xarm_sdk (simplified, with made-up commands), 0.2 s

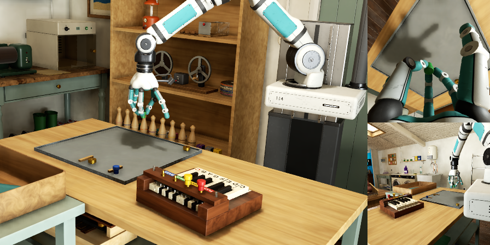R 396 -493 948, 0 0 -100, 96 -28 0, 16, tips 0 -16 146, 93 -30 143, 10 14 146, -10 13 146, -93 -30 143. Base. Camera 1770 366 1358, -86 -43 -26, -46 89 5
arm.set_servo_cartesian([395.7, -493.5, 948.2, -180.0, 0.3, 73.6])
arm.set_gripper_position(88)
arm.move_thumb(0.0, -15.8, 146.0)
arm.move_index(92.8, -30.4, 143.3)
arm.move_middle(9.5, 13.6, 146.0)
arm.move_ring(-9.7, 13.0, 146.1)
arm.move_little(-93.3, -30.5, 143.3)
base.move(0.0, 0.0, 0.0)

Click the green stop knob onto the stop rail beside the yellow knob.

arm.set_servo_cartesian([434.3, -458.7, 960.0, -180.0, 0.1, 73.6])
arm.set_gripper_position(8)
arm.move_thumb(0.0, -3.1, 139.1)
arm.move_index(89.3, -28.8, 145.5)
arm.move_middle(3.3, 4.4, 140.0)
arm.move_ring(-3.1, 3.9, 140.1)
arm.move_little(-91.2, -29.7, 144.9)
